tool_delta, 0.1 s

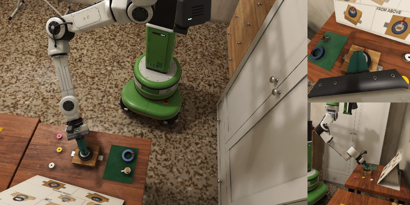R -270 988 332, 27 64 -72, -93 -1 -36, 4. Base. Camera 1062, 4 85 52, 100 -5 0

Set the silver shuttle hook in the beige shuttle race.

R497500502501499500496 B500500500
